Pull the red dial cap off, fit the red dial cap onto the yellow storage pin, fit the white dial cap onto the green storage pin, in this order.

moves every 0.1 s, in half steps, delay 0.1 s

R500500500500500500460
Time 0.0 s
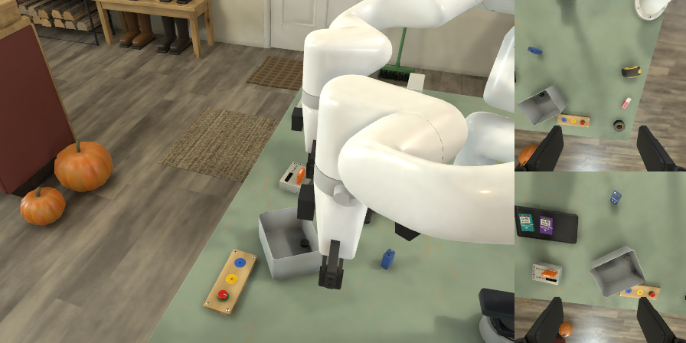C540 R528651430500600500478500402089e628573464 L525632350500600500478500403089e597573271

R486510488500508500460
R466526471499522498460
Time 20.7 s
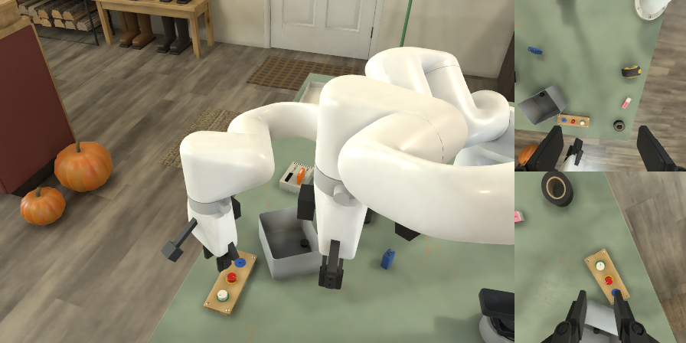C540 R475675386500600500434500575036e579604406 L525632350500600500478500403089e597573271

done
